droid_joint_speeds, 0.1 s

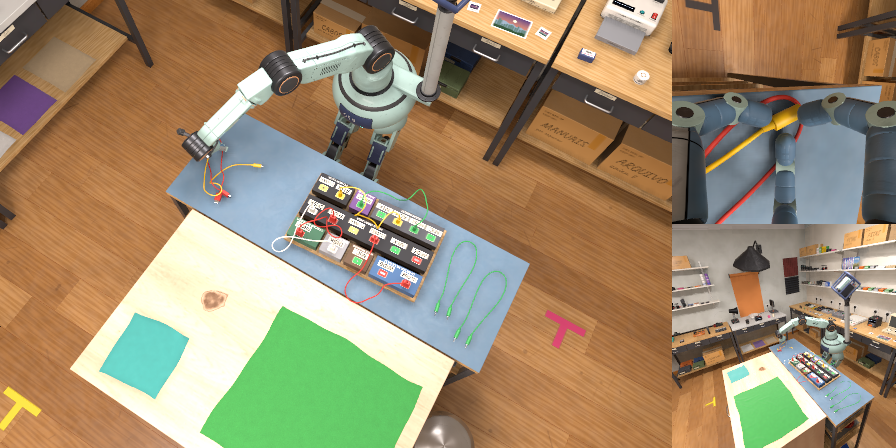R joints 25 57 58 152 -78 8, 454 -368 9, -47 -34 -81, -84 44 31, 24, tips 0 -19 132, 18 11 132, -17 11 133. Torso joints 255. Base. Camera 1081 503 1626, -34 -18 -92, -52 85 2

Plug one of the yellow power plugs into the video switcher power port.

[0.00, 0.42, -0.85, 0.19, -0.60, 0.21, 0.81, 0.000, 0.000, 0.000, 0.000, 0.000, 0.000, -0.001, -0.012, 0.003, 0.000, 0.000, 0.000, 0.00]
